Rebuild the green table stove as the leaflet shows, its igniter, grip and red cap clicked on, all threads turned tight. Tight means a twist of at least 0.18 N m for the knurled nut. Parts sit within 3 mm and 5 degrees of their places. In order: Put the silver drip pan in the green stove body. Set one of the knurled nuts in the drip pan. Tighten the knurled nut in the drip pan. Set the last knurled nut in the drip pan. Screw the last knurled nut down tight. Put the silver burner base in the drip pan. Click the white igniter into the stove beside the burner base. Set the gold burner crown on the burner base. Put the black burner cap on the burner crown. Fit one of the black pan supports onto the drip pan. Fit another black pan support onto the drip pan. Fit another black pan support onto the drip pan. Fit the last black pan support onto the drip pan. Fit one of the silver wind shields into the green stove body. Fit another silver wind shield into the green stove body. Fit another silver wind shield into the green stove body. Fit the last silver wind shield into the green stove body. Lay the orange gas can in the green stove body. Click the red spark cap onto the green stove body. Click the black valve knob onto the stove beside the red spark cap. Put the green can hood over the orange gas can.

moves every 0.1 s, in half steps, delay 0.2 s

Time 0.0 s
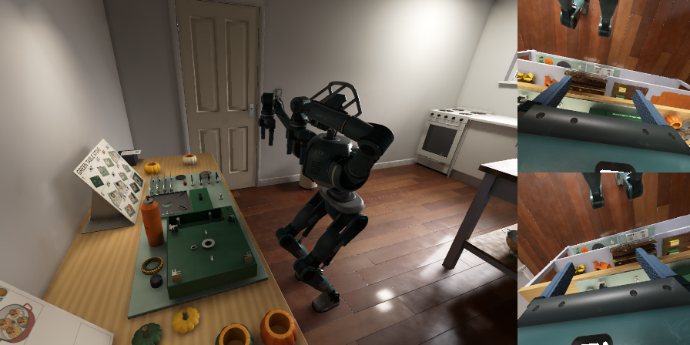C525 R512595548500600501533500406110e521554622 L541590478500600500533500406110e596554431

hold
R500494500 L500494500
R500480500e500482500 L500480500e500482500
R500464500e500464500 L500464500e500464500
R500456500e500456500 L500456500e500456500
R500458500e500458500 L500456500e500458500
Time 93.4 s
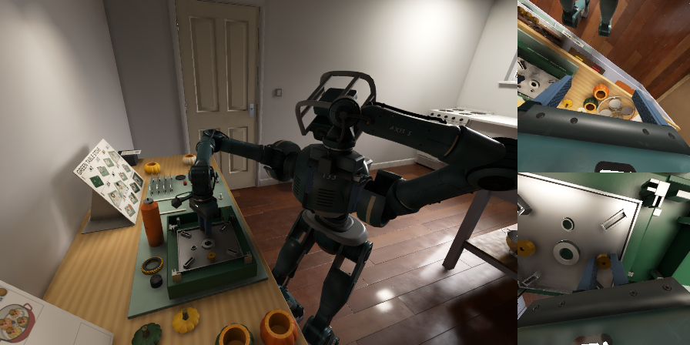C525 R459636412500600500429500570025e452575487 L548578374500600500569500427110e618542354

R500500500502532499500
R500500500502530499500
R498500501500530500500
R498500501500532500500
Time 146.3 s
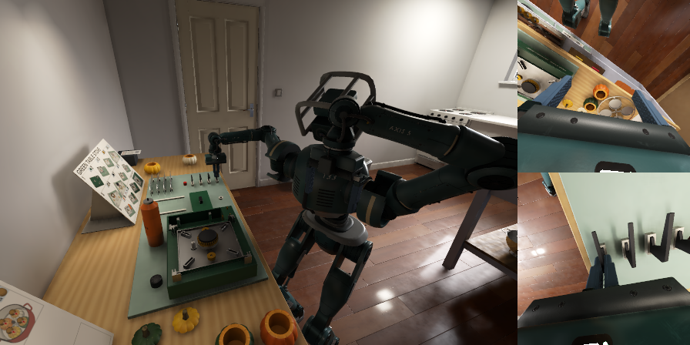C525 R443644543500600500407501464005e514589568 L548578374500600500569499427110e618542355

R508466470500504500500e493500499
R512472450500508500500
R516476429500512500500
R522478413499514498500
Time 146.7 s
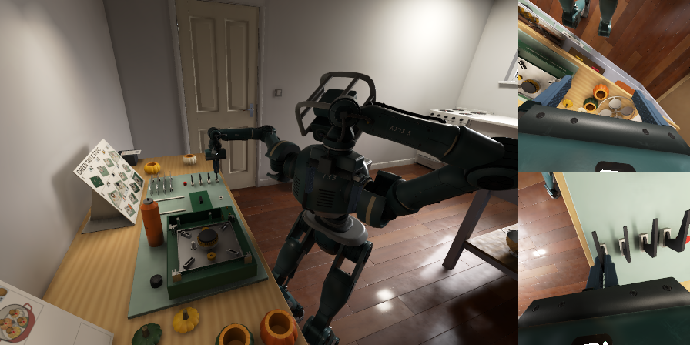C525 R444637540500600501406500466005e513589568 L548577375500600500569499427110e618542355

R525480405499516498500
R525482401500516500500
R524484399498518501500e443508482
R526486398497520499500
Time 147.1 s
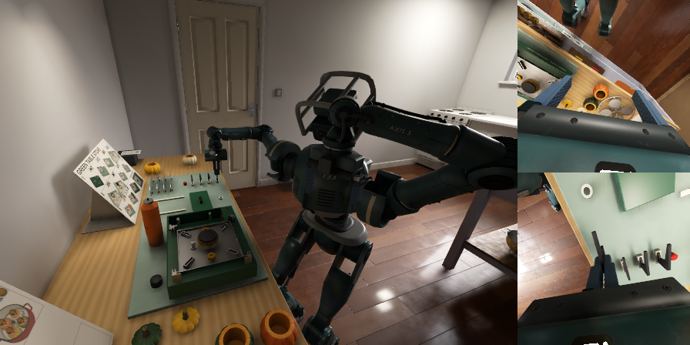C525 R448632522500600501403501476005e508587566 L548578374500600500569499427110e618541355

R526484398499520498500
R523484397500520500500
R525486396500520500500
R526486398500522500500
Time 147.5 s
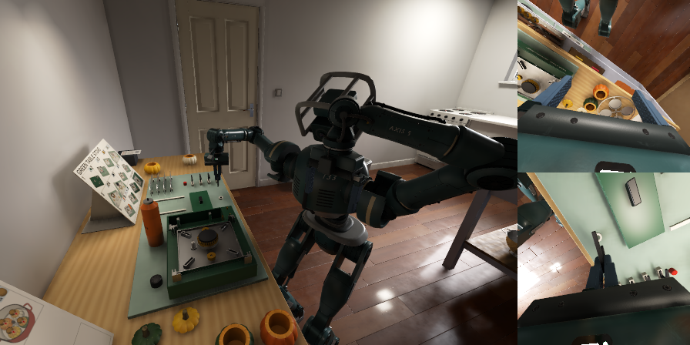C525 R453629502500600500401500488005e493589561 L548578374500600500569499427110e618542355

R526486398499522498500
R526484398499522498500
R524484399500520500500e414524394
R526486398500520500500e426510387
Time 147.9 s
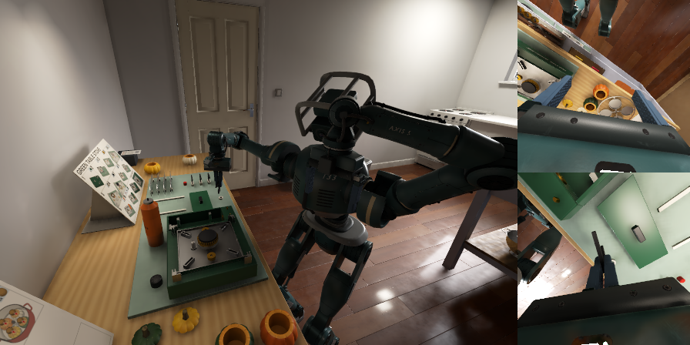C525 R460626476500600501400500506005e471594546 L548578375500600500569499427110e618542355

R526486398500520500500e443494390 Le500502500
R526484398498520501500e456476395 Le500502500
R526486398498520501500e470458401
R526488398498518501500e481448405
